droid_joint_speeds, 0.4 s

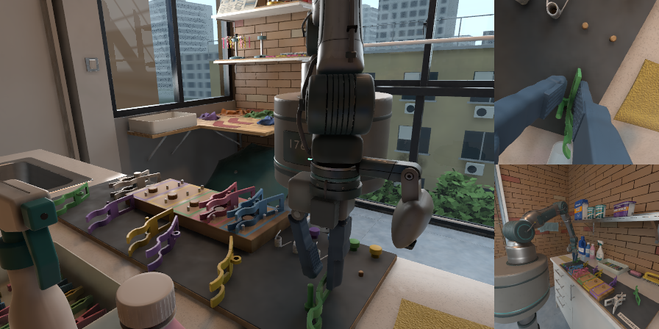R joints -25 59 92 -1 30 22, 564 250 48, 0 -1 -100, -7 100 -1, 15. Torso joints 411. Base. Camera 967 414 347, -76 -58 -28, -60 80 -3

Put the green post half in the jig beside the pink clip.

[0.00, 0.04, -0.01, 0.00, -0.02, 0.00, 0.83, 0.000, 0.000, 0.000, 0.000]
